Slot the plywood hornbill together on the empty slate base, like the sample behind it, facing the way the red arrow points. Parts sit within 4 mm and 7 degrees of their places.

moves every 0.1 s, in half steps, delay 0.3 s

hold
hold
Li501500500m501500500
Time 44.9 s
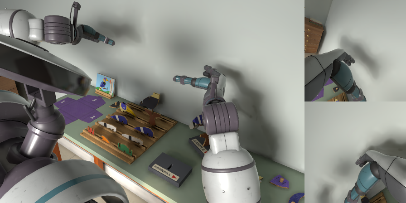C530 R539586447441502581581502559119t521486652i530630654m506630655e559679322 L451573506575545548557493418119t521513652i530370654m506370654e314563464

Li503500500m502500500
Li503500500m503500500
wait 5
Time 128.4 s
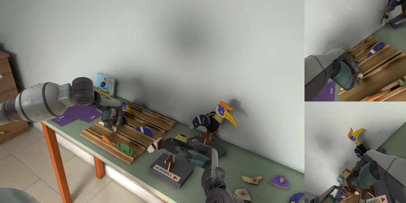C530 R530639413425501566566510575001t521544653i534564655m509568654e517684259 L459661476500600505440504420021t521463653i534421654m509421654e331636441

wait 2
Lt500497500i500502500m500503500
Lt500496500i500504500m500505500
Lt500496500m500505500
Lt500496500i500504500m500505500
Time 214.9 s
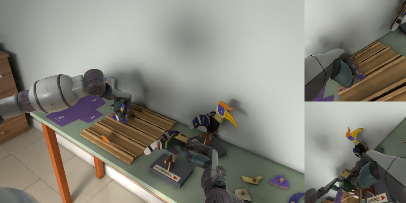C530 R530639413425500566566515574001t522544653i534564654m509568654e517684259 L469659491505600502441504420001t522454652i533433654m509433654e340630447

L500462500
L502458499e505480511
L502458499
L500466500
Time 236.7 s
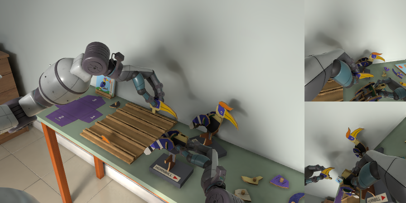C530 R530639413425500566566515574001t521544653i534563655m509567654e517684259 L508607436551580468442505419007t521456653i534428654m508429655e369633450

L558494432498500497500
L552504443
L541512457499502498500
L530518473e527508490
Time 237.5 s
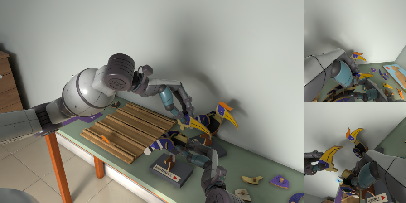C530 R530639413425500566566515574001t521544653i534563655m509567654e517684259 L530607412554577465442504419007t521456653i534428654m508429655e398635446

L500502500
hold
hold
hold
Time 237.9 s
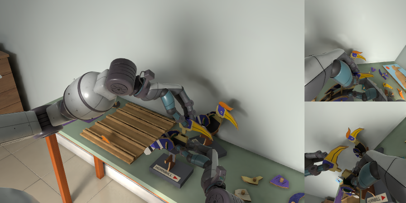C530 R530639413425500566566515574001t521544653i533564655m509568654e517684259 L531609411555576465442504419007t521456653i534428654m508429655e398637445

L500502500
L499504498503500501500
L497508499
L497510499503500498500
L499514498502500499500t501481493i499508497m500510495
L500514500
L500510500
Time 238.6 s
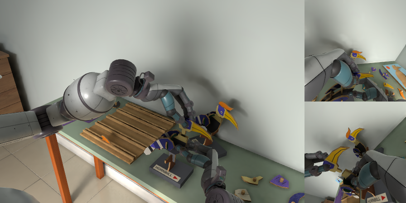C530 R530639413425500566566515574001t521544653i533564655m509568654e517684259 L530610411554577466442505419007t521456653i534428654m508429655e398637445

L500506500
L500504500
hold
hold
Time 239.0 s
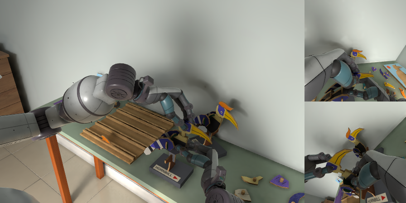C530 R530639413425500566566515574001t521544653i533564655m509567654e517684259 L530612411555577467442506419007t521456653i534429654m509429654e396639444

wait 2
L500504500t502475491i498510497m498513494
L500506500t502474490i498511496m498513493
L501510502498498501500
L501514502t502474490
L501518502
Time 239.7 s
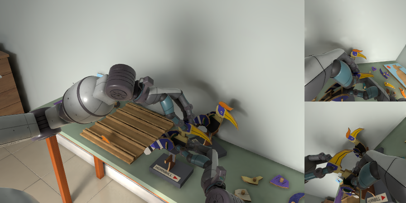C530 R530639413425500566566515574001t521544653i533563655m509567654e517684259 L530613411555577467442506419007t521456653i534429654m509429654e396639444

L499516503498500501500
L498514501
L500510500
hold
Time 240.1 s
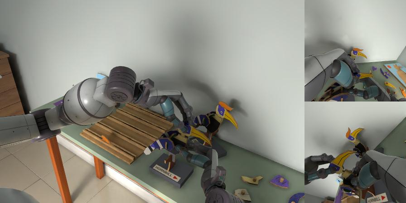C530 R530639413425500566566514574001t521544653i533563655m509568654e517684259 L530615411555577467443506418006t521456653i534429654m508429654e396640443

hold
hold
hold
hold
Lt501486496i499506498m500507497
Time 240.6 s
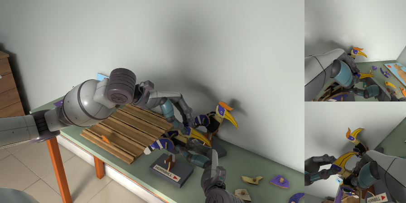C530 R530639413425500566566514574001t521544653i533563655m509568654e517684259 L530616411555576466443505418007t522456653i534429654m508429654e395641443

L500502500t501500500i500501500m500501500
L500500500t500501500i500499500m500499500
L500498500
L498496501t499500500i500499500m500499500
L497494502i500499500
L493488504t500504499i500495499m500495499
L488480508t500506499i499494499m500493499
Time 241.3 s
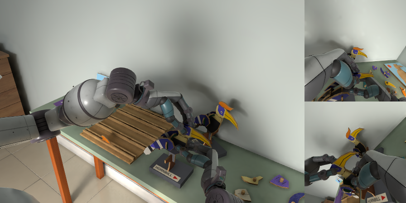C530 R530639413425500566566515574001t521544653i533563655m509568654e517684259 L530616411555577466443505418011t522458653i534427654m509427655e395641443

L483470514t500505500i499496500
L477466517501500502500m500498501e486472519
L466470522503500505500t500500501
L456484528506500510500
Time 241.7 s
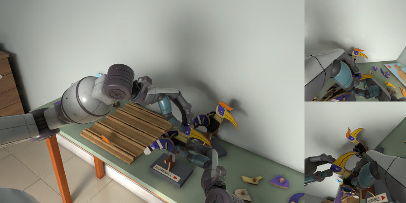C530 R530639413425500566566515574001t521544653i533563655m509568654e517684259 L528613412555577466443505418020t521462653i534422654m509421654e395640444

L443506534511500517500
L434528538517500523500
L429542541519500526500
L427548542518500529500e438472518
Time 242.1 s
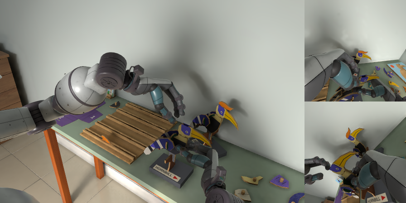C530 R530639413425500566566515574001t521544653i533563655m509568654e517684259 L520608418551580469443505418022t521463654i533421654m509421655e390634448

L425550543518500529500e437472517
L425552543521500529500e439474513
L427552542521500529500
L427552542518500529500
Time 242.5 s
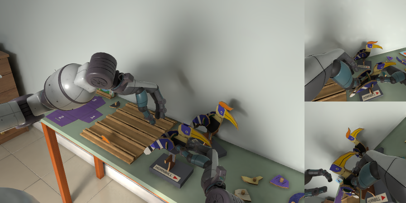C530 R530639413425500566566515574001t521544653i533563655m509568654e517684259 L504618427535592481442505419022t521463654i533421654m509421655e378629451

L425554543518500529500
L425554543519500530500
L427552542520500528500e446480501
L429552541519500526500e445480500
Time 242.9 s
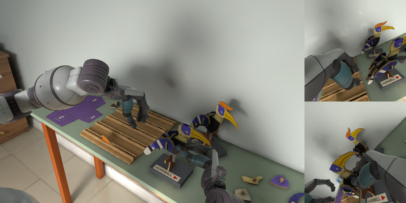C530 R530639413425500566566515574001t521544653i533563655m509568654e517684259 L487629437515599495441505419022t521463654i533421654m509421655e365625453

L430548540515500524500
L434544538513500520500
Ri498491496 L439540534511500517500
L446536530508500512500
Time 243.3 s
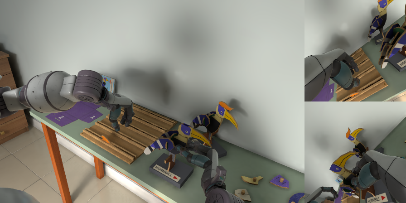C530 R530639413425500566566515574001t521544653i533563655m509568654e517684259 L471641446496599509440505420022t521463654i533421654m509421655e353621453

L458532524505500508500
L470530517503500505500e469494492
L485522510502500503500
L493514504
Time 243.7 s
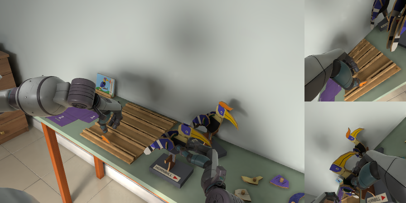C530 R530639413425500566566515574001t521544653i533564655m509568654e517684259 L458649454485598516440504420022t521463654i533421654m509421655e341620451

hold
hold
hold
hold
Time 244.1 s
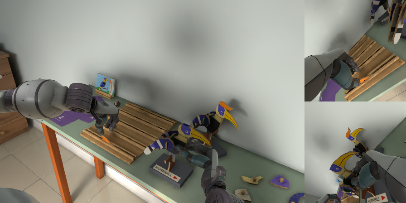C530 R530639413425500566566515574001t521544653i533564654m509568654e517684259 L455653455483597518439504420022t521463654i533421654m509421655e336620450

hold
L501506502502500499500
L501512502
L498520501502500499500
L495526503
L495532503
L496534505
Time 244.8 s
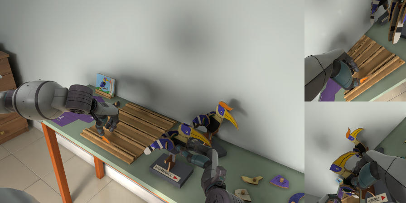C530 R530639413425500566566515574001t521544653i533564654m509568654e517684259 L455654456484597518439505421022t521463654i533421654m509421655e336621449

L498532504
L497524502
L498516501
L498508501
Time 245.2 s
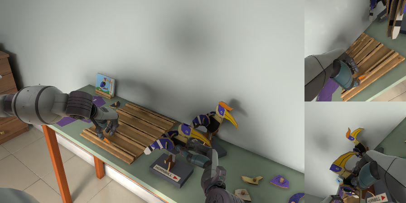C530 R530639413425500566566515574001t521544653i533564654m509568654e517684259 L454660456484597519440505421022t521463654i533421654m509421655e334623448

L498504501
hold
hold
hold
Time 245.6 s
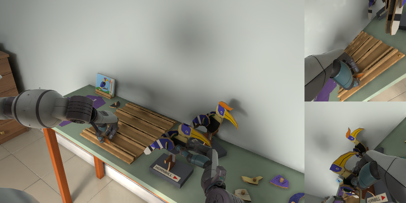C530 R530639413425500566566515574001t521544653i533564654m509568654e517684259 L454664457484597519439505421022t521463654i533421654m509421655e333624447

Lt500495500i500502501m500504500
Lt500494500i500503501m500505500
Lt500494500i500505500m500506500
Lt500494500i500507500m500506500
Lt500494500i500506500m500506500
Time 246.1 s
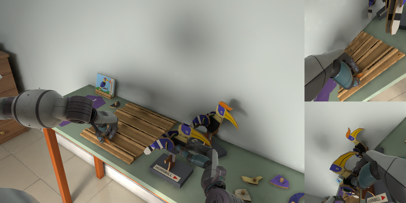C530 R530639413425500566566515574001t521544653i533564654m509568654e517684259 L453664457484597519440505421018t521461654i533422655m509423655e333624447

Lt500494500i500506500m500506500
Lt500499499i500507499m500506499
Lt500495498i500503499m500502498
Lt501487496i499504498m500504497
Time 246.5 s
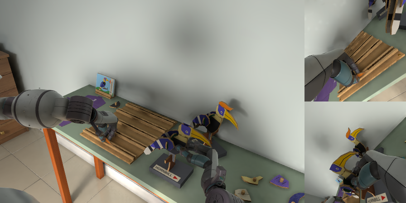C530 R530639413425500566566515574001t521544653i533564654m509568654e517684259 L453664457484597519440505421004t521454654i534429655m509430655e333624447

Lt502480493i498505497m499505496
L500498500t502480493i498507497m499508496
L500496500502500499500i498508497
L500490500t502482494
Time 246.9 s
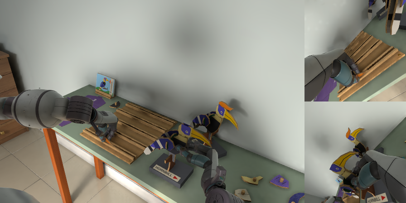C530 R530639413425500566566515574001t521544653i533564654m509568654e517684259 L453664457484597519440505421002t521454654i534432655m509431654e333624447

L500484500e500488504
L502472499e504484507
L502464499e505484508
L502458499
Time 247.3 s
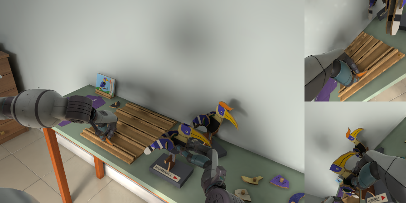C530 R530639413425500566566515574001t521544653i533564654m509568654e517684259 L453663457484597519439506421001t521452653i533431654m509431654e332624447

L500458500
L501464502
L501476502
L500486500
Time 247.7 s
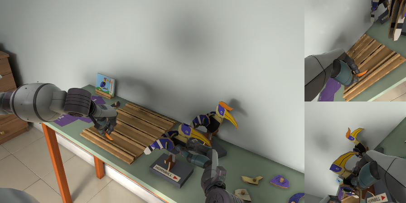C530 R530639413425500566566515574001t521544653i533564654m509568654e517684259 L454655456484597519439506421001t521452653i533431655m509431654e333621449

hold
hold
hold
hold
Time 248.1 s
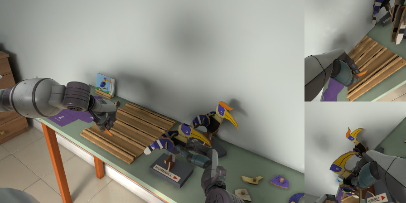C530 R530639413425500566566515574001t521544653i533564654m509568654e517684259 L454650456484597519440506421001t521452653i533431655m509431654e334619449

hold
L508490497499500498500
L516478492498500497500
L532460484497500495500
L547444477494500494500e555490519
L555428472492500491500e568486521
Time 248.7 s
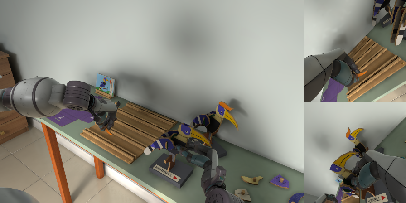C530 R530639413425500566566515574001t521544653i533564654m509568654e517684259 L454650456485597519440506421001t521452653i533431655m509431654e335619450

L563420469494500490500e576484522
L564418466494500490500e584484520
L564416466492500491500e587480518
L564418466491500489500e578458519
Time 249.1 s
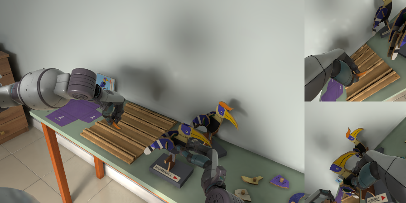C530 R530639413425500566566515574001t521544653i533564655m509568654e517684259 L465636451491598515440506420001t521452653i533431655m509431654e345617453

L567422467491500489500e564422523
L567430464492500488500e560418519
L570440460492500488500e568450509
L575454457491502487500e570462502
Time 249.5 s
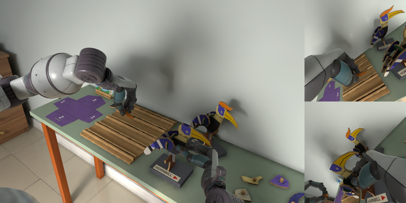C530 R530639413425500566566515574001t521544653i533564654m509568654e517684259 L477621444497600509440506420001t521452653i533431655m509431654e363612457

L580464454491502487500e565460501
L579472452490500488500e567472497
L580474451490500488500e576492492
L580476451491500487500e578502488
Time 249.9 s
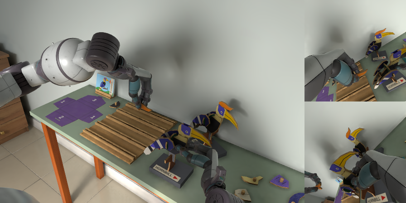C530 R530639413425500566566515574001t521544653i533564654m509568654e517684259 L495607434506600503440506420001t521452653i533431655m509431654e377598460

L580476451491500487500e574502486
L577478453491500487500e570502484
L572484456492500488500e565504482
L561496461494500490500e557506482
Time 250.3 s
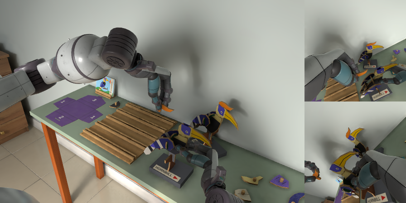C530 R530639413425500566566515574001t521544653i533564654m509568654e517684259 L510602425514599497441506420001t521452653i533431655m509431654e394595458

L551506468e547508484
L535518477500500496500e530512488
L521520484
L509518492
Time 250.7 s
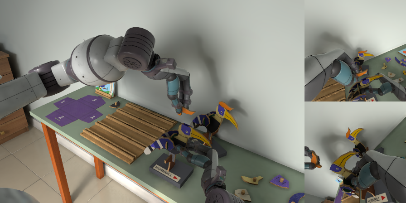C530 R530639413425500566566515574001t521544653i533564654m509568654e517684259 L527599414522597490441505419001t521452653i533431655m509431654e408595454

L503512498
hold
hold
L500500500
